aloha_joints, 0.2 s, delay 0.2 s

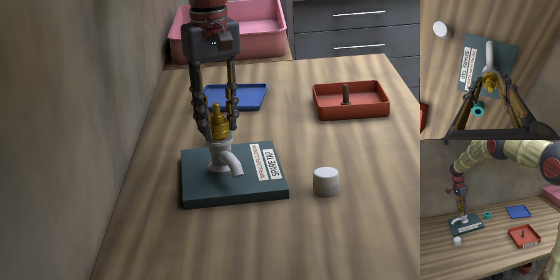R joints -35 58 15 48 0 59 89, 691 461 113, 1 0 -100, 81 59 1, 38. Torso joints 312. Camera 341 1535 559, 30 -87 -39, -95 -29 -9
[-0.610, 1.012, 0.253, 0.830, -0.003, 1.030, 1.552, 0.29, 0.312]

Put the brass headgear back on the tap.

[-0.610, 1.004, 0.260, 0.839, 0.000, 1.016, 2.482, 0.00, 0.312]
